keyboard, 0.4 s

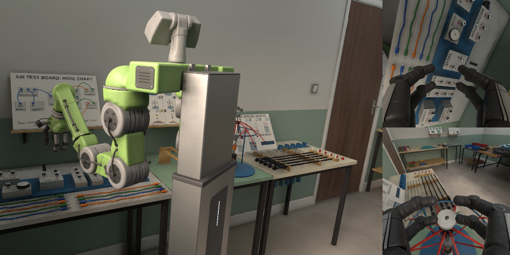R 316 282 1752, 92 37 12, 13 0 -99, 25, tips 18 -22 129, 18 19 128, -18 23 130, -18 -23 130. L -558 394 1216, -28 93 24, -71 -37 60, 40, tips 18 28 147, 18 -28 146, -18 -28 147, -18 28 146. Base. Camera 639, 2 22 98, 100 -7 0

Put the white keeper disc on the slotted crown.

R> f5 w1
